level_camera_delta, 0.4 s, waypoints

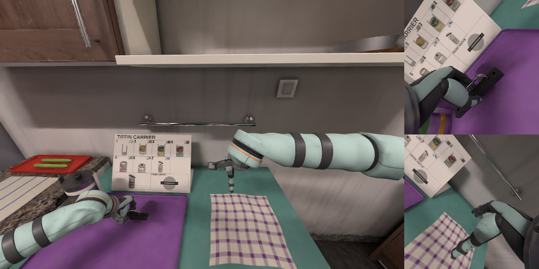R 91 333 352, 0 100 0, 4 0 100, 81, tips 13 -10 103, 18 89 104, 3 90 105. L -290 519 347, 1 100 0, -9 0 -100, 17, tips 13 -24 104, 17 -54 105, 3 -54 105. Base. Camera 578, 0 43 90, 100 1 0

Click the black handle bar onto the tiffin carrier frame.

R500500500 L468358497499484501485t502482494i500512496m500507498 B500500500
